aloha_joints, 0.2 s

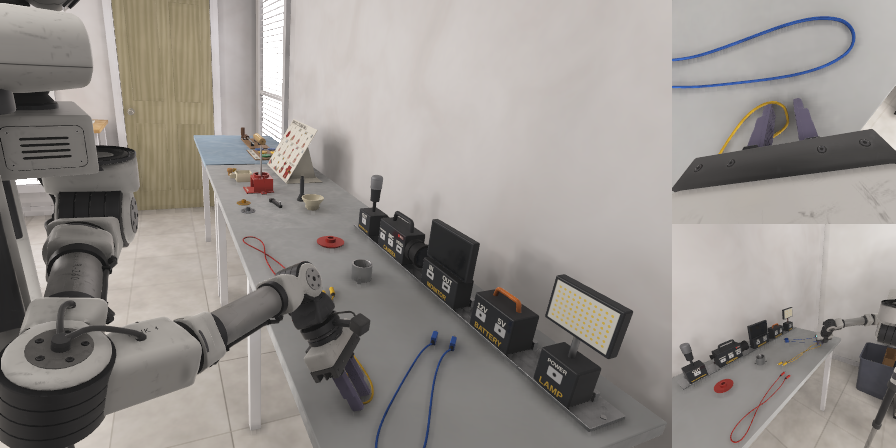R joints 109 85 -103 133 -137 81 87, 558 -332 17, 30 -47 -83, -84 -54 0, 27. Torso joints 688. Base. Camera 170 -741 540, 57 74 -35, 81 -59 7
[1.909, 1.480, -1.802, 2.328, -2.388, 1.413, 1.518, 0.25, 0.688, 0.000, 0.000, 0.000]

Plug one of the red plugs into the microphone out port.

[1.909, 1.480, -1.802, 2.328, -2.388, 1.413, 1.518, 0.28, 0.688, 0.000, 0.000, 0.000]
